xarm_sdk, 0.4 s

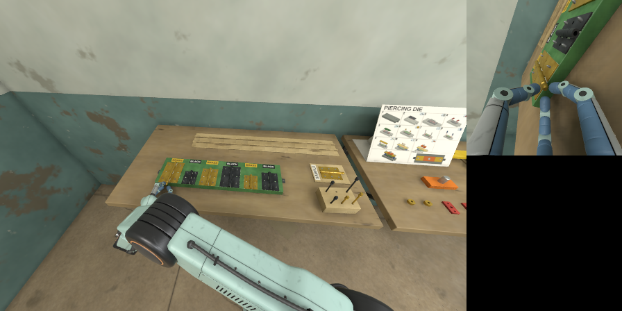R 535 418 890, 93 -29 -22, -21 7 -98, 18, tips 0 -16 145, 16 9 146, -14 10 146. Base. Head -12 46. Camera 51 194 1538, 68 -14 -72, -20 -98 0
arm.set_servo_cartesian([534.8, 418.1, 890.2, -102.6, 0.5, -107.3])
arm.set_gripper_position(106)
arm.move_thumb(0.0, -16.0, 145.1)
arm.move_index(15.5, 8.9, 146.1)
arm.move_middle(-13.5, 9.6, 145.6)
base.move(0.0, 0.0, 0.0)
head.move(-11.5, 45.9)

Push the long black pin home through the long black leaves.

arm.set_servo_cartesian([524.8, 421.2, 892.2, -102.6, 0.4, -107.4])
arm.set_gripper_position(127)
arm.move_thumb(0.0, -18.9, 146.9)
arm.move_index(16.2, 9.6, 146.9)
arm.move_middle(-15.3, 9.2, 146.5)
head.move(-11.5, 45.8)
